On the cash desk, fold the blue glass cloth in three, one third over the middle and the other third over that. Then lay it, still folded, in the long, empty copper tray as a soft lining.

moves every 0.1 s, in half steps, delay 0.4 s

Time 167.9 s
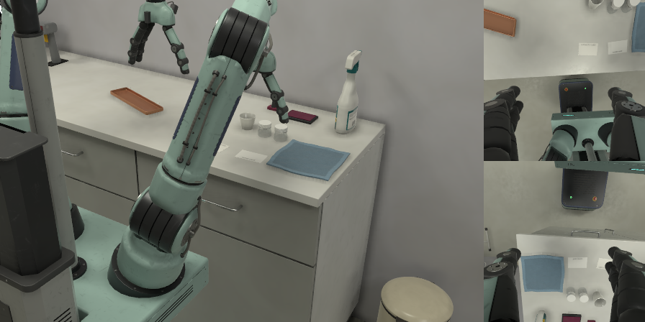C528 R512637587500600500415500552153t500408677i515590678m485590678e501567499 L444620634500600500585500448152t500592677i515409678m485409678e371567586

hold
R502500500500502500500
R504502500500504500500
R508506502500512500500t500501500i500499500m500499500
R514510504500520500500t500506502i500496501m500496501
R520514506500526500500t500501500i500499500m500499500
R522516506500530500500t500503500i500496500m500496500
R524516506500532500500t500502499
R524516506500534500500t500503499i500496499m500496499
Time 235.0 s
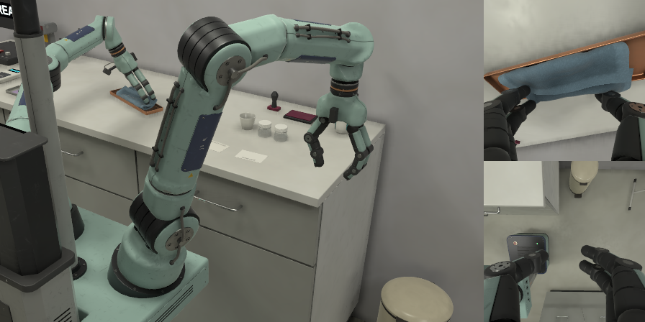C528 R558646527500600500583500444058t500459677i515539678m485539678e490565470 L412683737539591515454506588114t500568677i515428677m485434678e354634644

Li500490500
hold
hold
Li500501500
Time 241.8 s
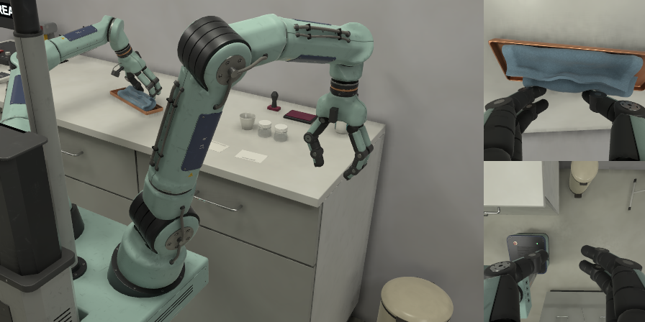C528 R558646527500600500583500444058t500459677i515539678m485539678e490565470 L416680735534590528426507567063t500544677i515458678m485458678e344630642

L490504492
L490508492
L492512494
L494512496
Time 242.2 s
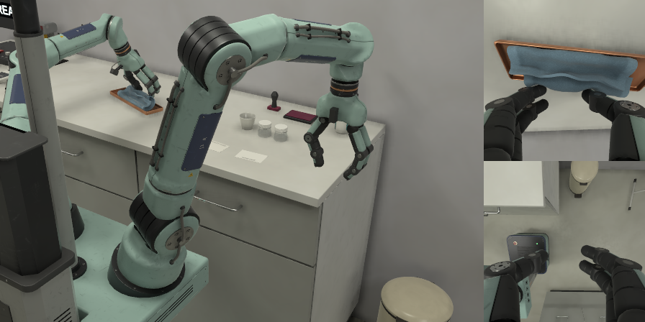C528 R558646527500600500583500444058t500459677i515539678m485539678e490565470 L415678734534590528426508567062t500543677i515459678m485459678e343629641

L498508496
L500504498
hold
hold
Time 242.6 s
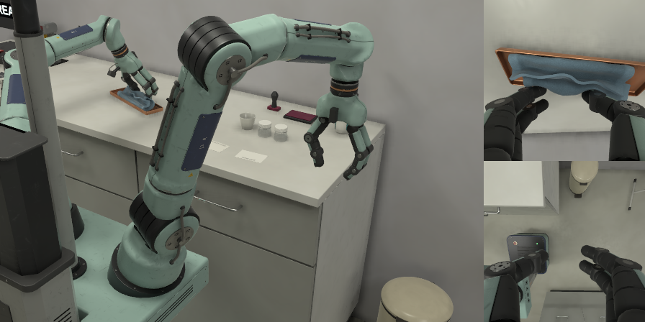C528 R558646527500600500583500444058t500459677i515539678m485539678e490565470 L413680732534590528426508567062t500543677i515459678m485459678e340629640

hold
L504500502
L508498506
L512498510500498500500
L514496510
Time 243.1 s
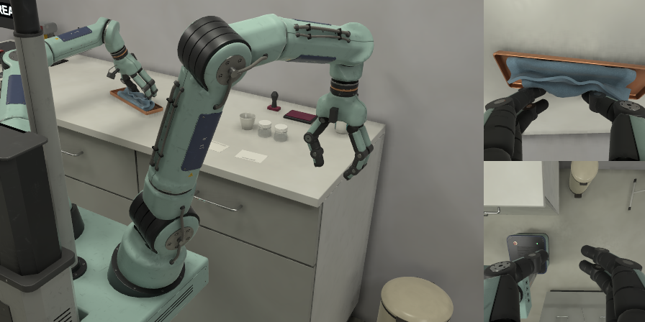C528 R558646527500600500583500444058t500459677i515539678m485539678e490565470 L413681732534590528426508567062t500543677i515459678m485459678e339630640

L512492510
L512482510
L512472510
L512462508
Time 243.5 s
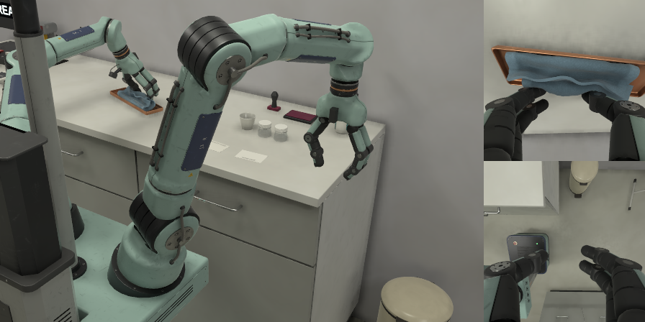C528 R558646527500600500583500444058t500459677i515539678m485539678e490565470 L414681733534590528426508566062t500543677i515459678m485459678e341630641

L508460506
L504468504
L502480504
L502490502
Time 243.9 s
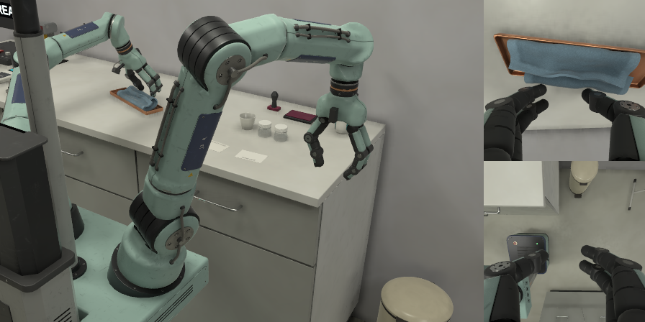C528 R558646527500600500583500444058t500459677i515539678m485539678e490565470 L417677735534590528425508566062t500543677i515459678m485459678e347629642

hold
hold
L498500500498494500500
L496500498496488498500t500498500i500502500m500502500
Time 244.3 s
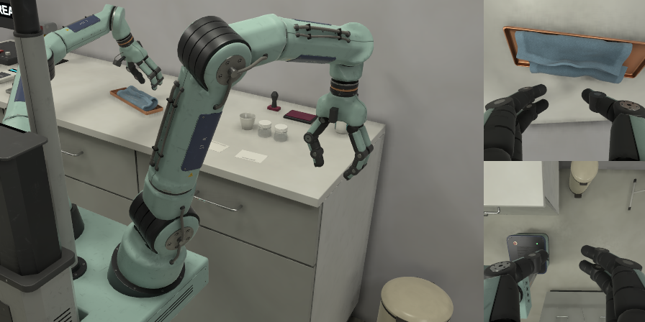C528 R558646527500600500583500444058t500459677i515539678m485539678e490565470 L418671736534590528425508566062t500543677i515459678m485459678e351626642

L494500496492476498500t500499500i500501500m500501500e500500500
L492500494488466498500t500495499i500503499m500504499
L492500492484460498500t500497500i500503500m500503500
L490500492484458498500t500495500i500505500m500505500
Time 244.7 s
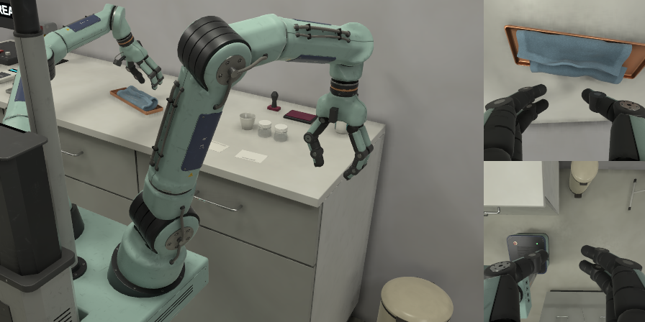C528 R558646527500600500583500444058t500459677i515539678m485539678e490565470 L418671736533590528423509564062t500543677i515459678m485459678e351626641

L490500492484458498500t500496500m500504500
L490502492484458500500t500495500i500504500m500505500
L490502492484458500500t500495500i500505500m500505500
L490502492484458498500t500496500m500505500e516500502
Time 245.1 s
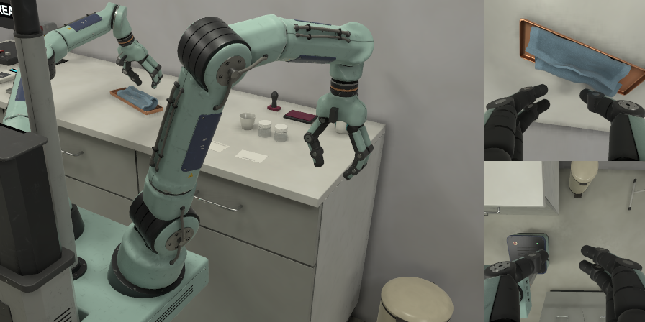C528 R558646527500600500583500444058t500459677i515539678m485539678e490565470 L416671735529592527412514545056t500540676i515461678m485462678e352625641

L488502492484458498500t500496500i500504500m500505500e514504502
L488504494484458498500t500496500i500504500m500505500
L490506494484458500500t500496500i500504500m500505500
L490506492484456500500t500496500i500504500m500505500
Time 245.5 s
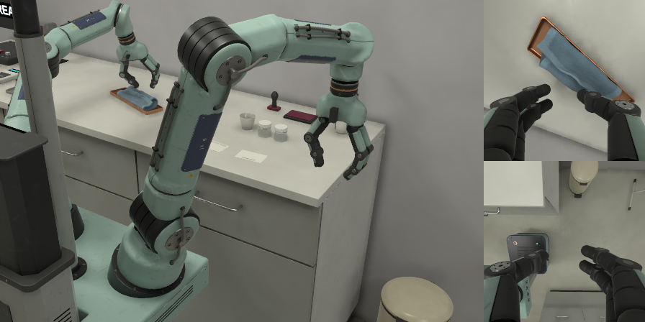C528 R558646527500600500583500444058t500459677i515539678m485539678e490565470 L414671733521595524402519510044t500534676i515467678m485467678e355622641

L490506492484456498500t500496500i500504500m500505500
L488508494486458498500t500496500i500504500m500505500
L490508494486460498500t500496500i500504500m500505500
L492506494486464498500t500496500i500504500m500505500
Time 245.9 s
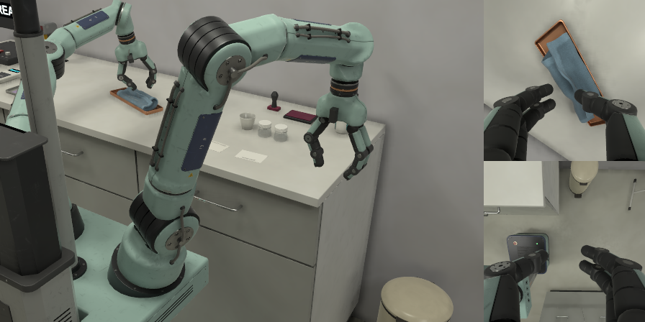C528 R558646527500600500583500444058t500459677i515539678m485539678e490565470 L411672732516597519405520477034t500529676i515471678m485473678e359623641

L492504494488472500500t500496500i500504500m500503500
L494502496492482500500t500496500i500504500
Lt500500501i500499500
L500500500500498500500t500497499i500502499m500503499
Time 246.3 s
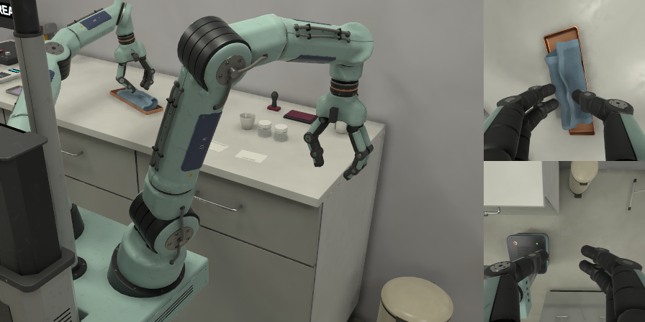C528 R558646527500600500583500444058t500459677i515539678m485539678e490565470 L409674730513598513417518447025t500524676i515476678m485479678e363623642

Lt500499500i500501500m500501500
Li500500501
L500502500t500496499i500502500m500502500
L500504500t500492497i500505498m500505498
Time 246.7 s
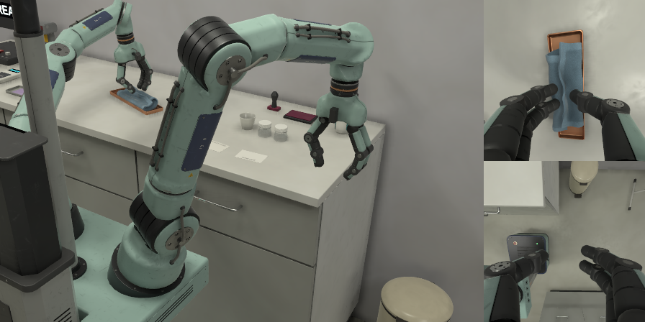C528 R558646527500600500583500444058t500459677i515539678m485539678e490565470 L408674729512599510424516437019t500521677i515479678m485481678e367624642

L500508500t500501500i500502500m500499500
L500516500
L500522500t500505502
L500526498m500498501
L500524500
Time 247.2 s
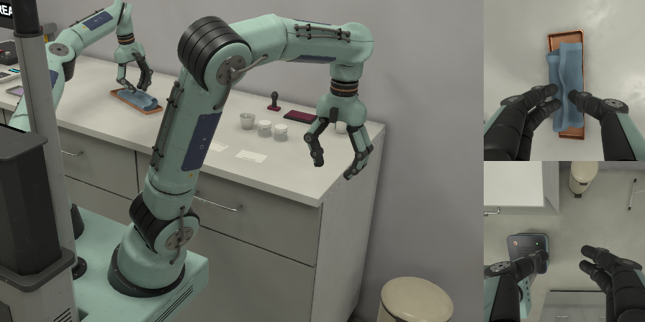C528 R558646527500600500583500444058t500459677i515539678m485539678e490565470 L408675729512599510424516437012t500517675i515481677m485484677e366624642

L498518500e490514506
L498512500
hold
hold
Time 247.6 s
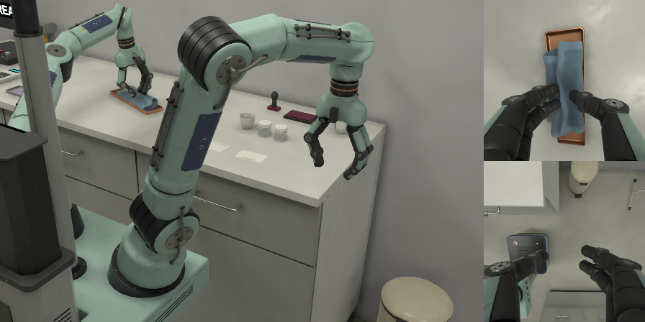C528 R558646527500600500583500444058t500459677i515539678m485539678e490565470 L408679729512599510424516437016t500520676i515481678m485482678e364626643

hold
hold
L500502500498500502500
L500504500498500504500t500499500i500501500m500502500
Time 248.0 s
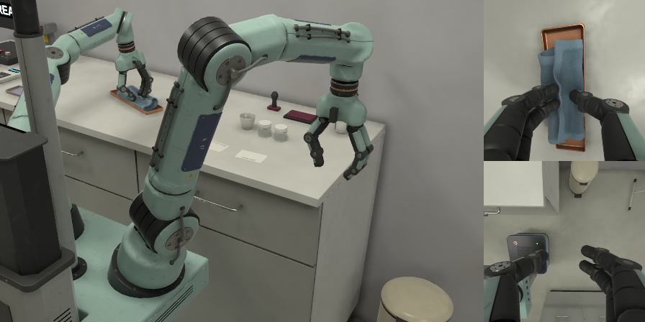C528 R558646527500600500583500444058t500459677i515539678m485539678e490565470 L408682729512599510424516437016t500520676i515481678m485481678e362628643

L502504500498500504500t500497499i500502499m500503499
L500504502t500491497i500507498m500507498
Lt500484493i500513495m500512495
L502502502t500482491i500515494m500515494
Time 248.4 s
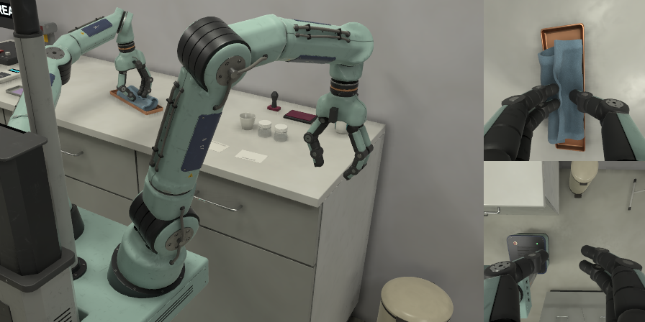C528 R558646527500600500583500444058t500459677i515539678m485539678e490565470 L408682729511599509423515437016t500520676i515481678m485481678e363628643

L504500502t500486494i500512496
hold
L502500500i500509497m500508497
L502500500t500489495i500510496m500509497
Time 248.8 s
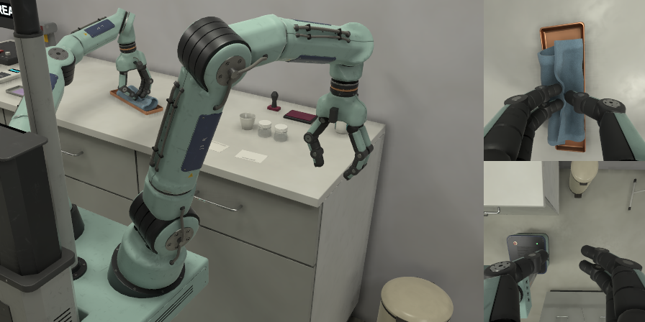C528 R558646527500600500583500444058t500459677i515539678m485539678e490565470 L408682730510599509423513437000t500509672i515489675m485490675e365628644

hold
hold
Lt500488495i500511496
Lm500509496
hold
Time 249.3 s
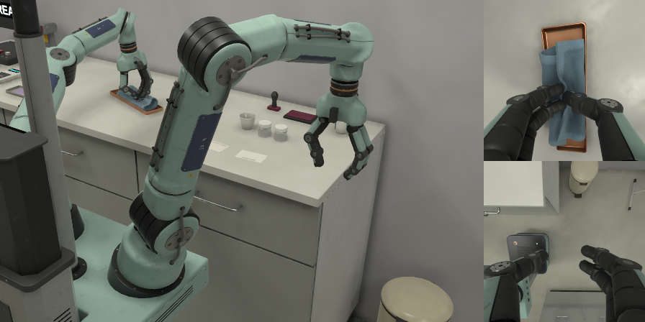C528 R558646527500600500583500444058t500459677i515539678m485539678e490565470 L409683730510599509423513437000t500508672i515490675m485492675e367629644

Lt500488494m500510496
Li500512495
Lt500487494m500511496
hold
L498498500
L496494498i500512495m500511495
L494486496i500513495
L494482494
L492480492t500486493
L490478492m500512495
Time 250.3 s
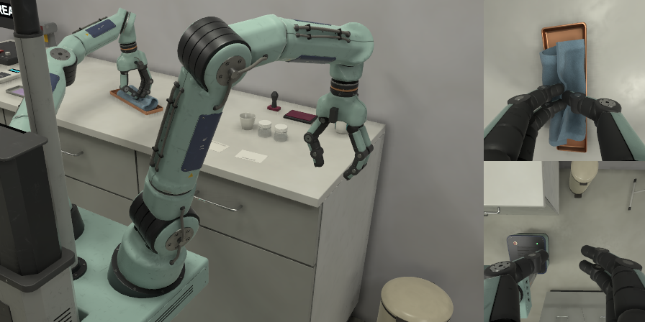C528 R558646527500600500583500444058t500459677i515539678m485539678e490565470 L409682730510599509423513437000t500507673i515491676m485492676e367629644

L490476494
L490478494
L492478492
L490480492
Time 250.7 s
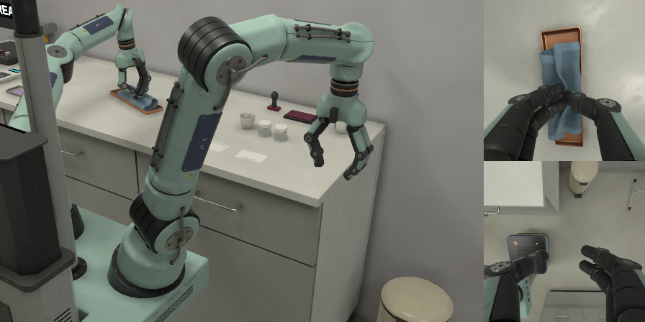C528 R558646527500600500583500444058t500459677i515539678m485539678e490565470 L407679728510599509423513437000t500507674i515491676m485493676e365626643

L492484494
L496492498
hold
L500498500
